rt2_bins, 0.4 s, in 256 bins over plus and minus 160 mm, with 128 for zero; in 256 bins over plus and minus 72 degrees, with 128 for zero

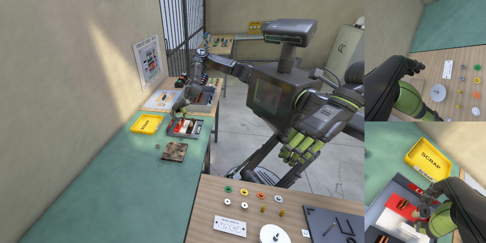R 483 -269 929, -1 1 -100, 80 -60 -1, 36, tips 15 22 124, 24 72 125, 6 72 125, -10 41 63, -22 39 57. L 337 372 1172, 0 0 -100, -100 0 0, 96, tips 15 12 123, 21 -106 124, 4 -106 125, -13 -107 122, -28 -104 102. Base. Camera 739 587 1537, -25 -78 -58, -93 36 -8

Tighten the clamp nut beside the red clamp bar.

0 126 127 129 127 128 202 161 128 128 128 128 128 128 128 128 128 128 128 129 129 128 130 128 128 128 128 128 128 0 128 128 128 128 128 128 128 128 128 128 128 128 128 128 128 128 128 128
